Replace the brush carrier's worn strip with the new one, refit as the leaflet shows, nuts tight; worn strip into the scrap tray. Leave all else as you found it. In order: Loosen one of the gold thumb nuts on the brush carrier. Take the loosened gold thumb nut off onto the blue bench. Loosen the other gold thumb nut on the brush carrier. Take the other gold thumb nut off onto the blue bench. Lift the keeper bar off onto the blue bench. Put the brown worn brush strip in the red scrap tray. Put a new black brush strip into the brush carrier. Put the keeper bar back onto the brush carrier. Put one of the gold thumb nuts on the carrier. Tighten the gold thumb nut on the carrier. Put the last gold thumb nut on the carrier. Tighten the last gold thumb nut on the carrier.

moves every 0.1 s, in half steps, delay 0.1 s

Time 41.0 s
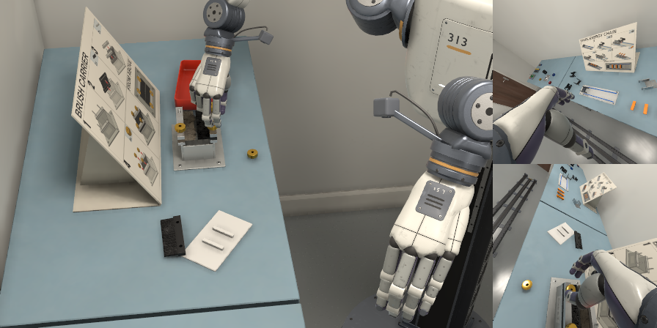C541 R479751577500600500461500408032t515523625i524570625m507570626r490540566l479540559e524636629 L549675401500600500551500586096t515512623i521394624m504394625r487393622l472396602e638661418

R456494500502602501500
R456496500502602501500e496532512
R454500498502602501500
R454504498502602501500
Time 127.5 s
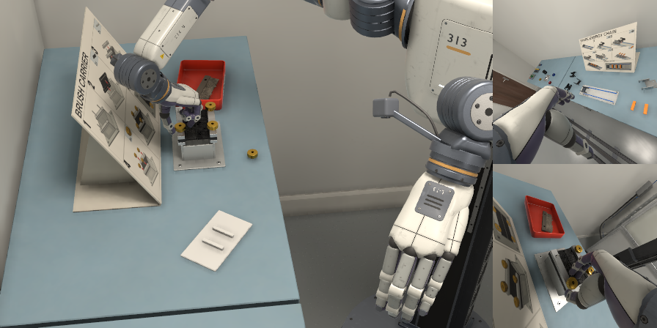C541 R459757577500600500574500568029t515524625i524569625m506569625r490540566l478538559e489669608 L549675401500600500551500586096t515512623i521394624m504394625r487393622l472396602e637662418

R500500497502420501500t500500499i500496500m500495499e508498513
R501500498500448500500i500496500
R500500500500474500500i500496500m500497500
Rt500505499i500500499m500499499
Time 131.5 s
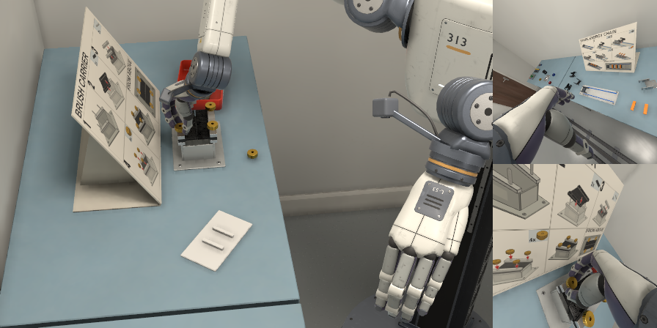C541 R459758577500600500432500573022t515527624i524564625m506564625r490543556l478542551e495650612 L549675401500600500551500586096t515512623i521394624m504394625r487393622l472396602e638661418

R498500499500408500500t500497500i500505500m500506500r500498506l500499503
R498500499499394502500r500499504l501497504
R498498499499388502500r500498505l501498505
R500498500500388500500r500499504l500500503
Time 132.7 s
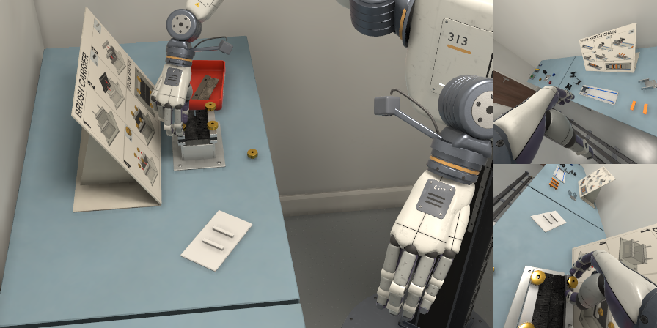C541 R459758577500600500473500404032t515523624i524570625m506570625r490540566l479539559e516657632 L549675401500600500551500586096t515512623i521394624m504394625r487393622l472396602e638661418

R498498499500390500500
R499498502500388500500
R500500500501390498500e430522443
R498500499501388498500
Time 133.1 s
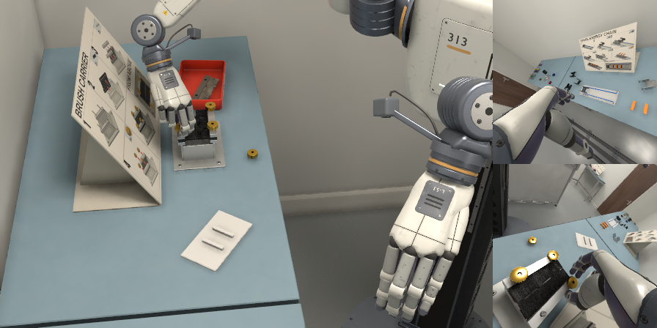C541 R459758577499600500549500413032t515523624i524570625m506570625r490540566l479539559e505665625 L549675401500600500551500586096t515512623i521394624m504394625r487393622l472396602e638661417

R497500498501388498500
R498500499501390498500
R501500498501390498500
R501498498501390498500
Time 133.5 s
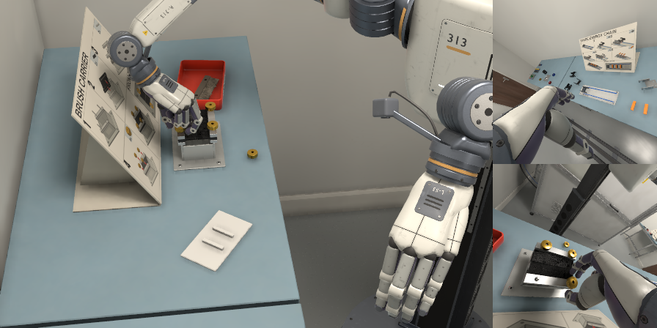C541 R458758577500600500599500484032t515523624i524570625m506570625r490540566l479539559e493668613 L549675401500600500551500586096t515512623i521394624m504394625r487393622l472396602e638662418

R500500500502390501500
R498500499502390501500
R498500499500390500500t500504500i500496500m500496500e495506496
R500498497500388500500t501501500i500499500m500499500
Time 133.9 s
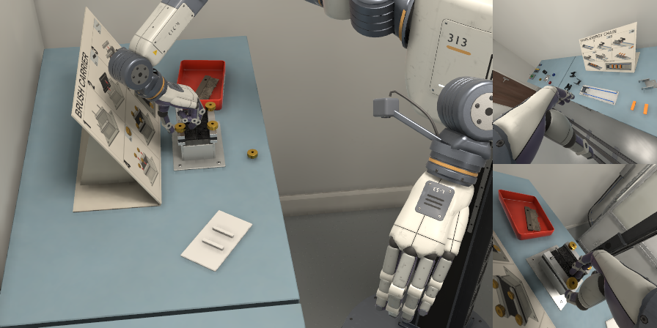C541 R459758577500600500581500558032t515524624i524570625m506570625r490540566l479539559e489668608 L549675401500600500551500586096t515512623i521394624m504394625r487393622l472396602e638662418

R500498500502394501500t501506499i500498499m500497499r500500499l500500499
R500498500502416501500t500504500i500496500m500495500r500499500l500500501
R501500498502444501500i500496500m500496500r500499500
R498500499500472500500t500497501m500496501r500500501l500500501
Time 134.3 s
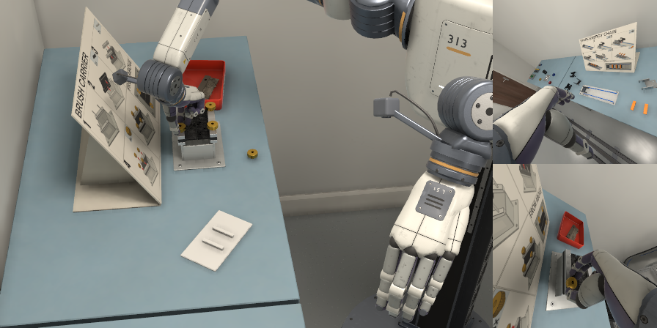C541 R459757577500600500527500596023t515528624i524566625m506565625r490540566l479539559e490668610 L549675401500600500551500586096t515512623i521394624m504394625r487393622l472396602e637662418

Ri500496500m500496500
hold
Rt500502499i500501500m500499499
Rt500509498i500499499m500497498r500500499l500500499
R501500498500506500500t501515497i499496499m500495498r500500497l501500497
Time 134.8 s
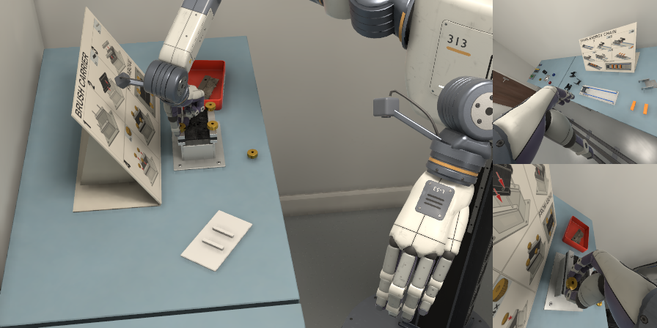C541 R458758577500600500520500598022t515525625i524563625m506562625r490540567l479539560e491667611 L549675401500600500551500586096t515512623i521394624m504394625r487393622l472396602e637662418

R501500498500520500500t501512497i499496499
R500500500500542500500t500509498r500500497l501501497
R500500500501576498500t500509498i499495499m500494498r500500497l501501497
R500500500501600498500r500500497
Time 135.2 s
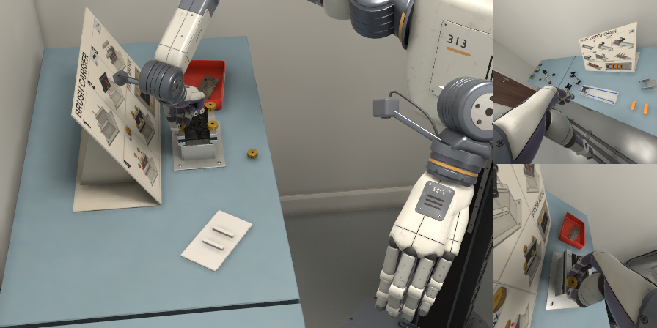C541 R458758577500600500534500594018t515530624i523563625m506562625r490540563l479539557e490668610 L549675401500600500551500586096t515512623i521394624m504394625r487393622l472396602e637662418

R500502500500610500500t501510498r500500497l500500498
R502500501500612500500t502512496i499495498m500493497r500500497l500500498e505506506 Le501500498
R502500501500612500500t502514496l500500498
R500502500500610500500t502515496i499495498m500492497r500501497l500501498
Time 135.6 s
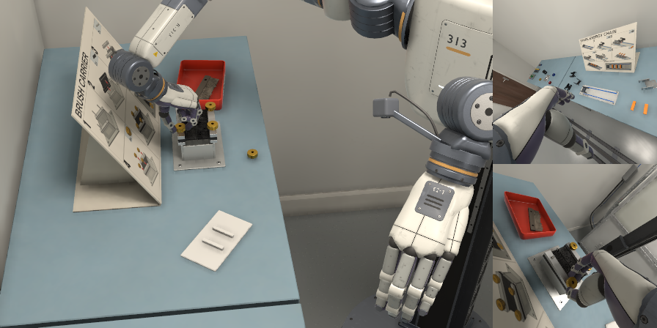C541 R458758577500600500585500553018t515529624i523562625m506562625r490540560l479540554e489669608 L549675401500600500551500586096t515512623i521394624m504394625r487393622l472396602e637662418

R502500501500610500500i499494498l500501498
R502500501499610502500t502514496e536494546
R500500500499612502500
R500500500497612500500r499501499l500501499
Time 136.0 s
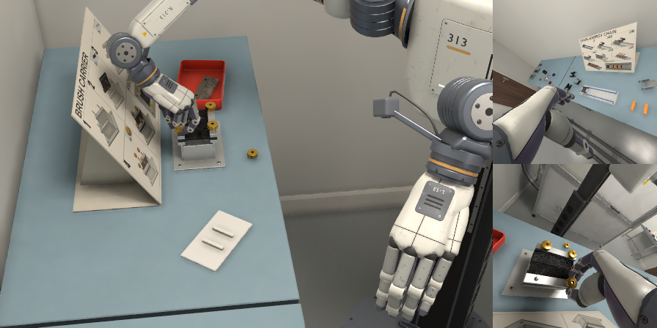C541 R458758577500600501594500466017t515530624i523562625m507562625r490541557l479541552e493668614 L549675401500600500551500586096t515512623i521394624m504394625r487393622l472396602e638662418

R500500500500490500500e495504496
Re475510474
Rr500502499
hold
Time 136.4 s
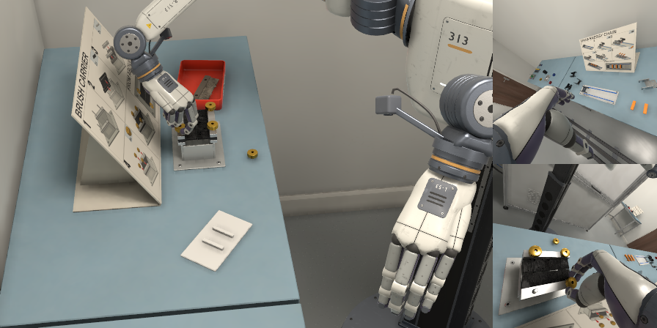C541 R458758577500600501587500451017t516530624i523562625m506561625r490541556l478542551e495668616 L549675401500600500551500586096t515512623i521394624m504394625r487393622l472396602e638662418

hold
R502500504497514500500t499511497i499495499m499494498
R502500504497534500500
R502500504499562502500t500513496i499494498m499493497
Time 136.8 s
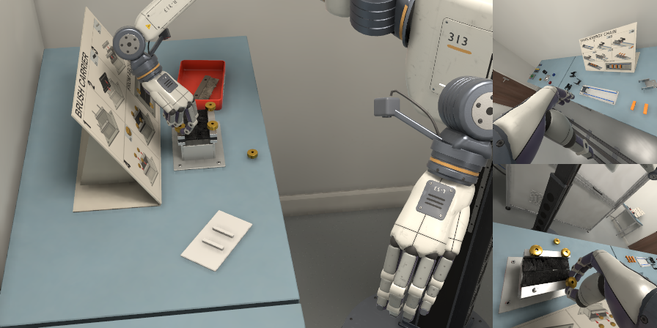C541 R458758577500600501587500451017t517530624i523562625m506561625r490543556l478542551e496668617 L549675401500600500551500586096t515512623i521394624m504394625r487393622l472396602e638662418

R503500502500586500500t501514496m500492496
R503500502500596500500e560486550
R500500503500600500500t502514496
R500500503499598502500e564482545
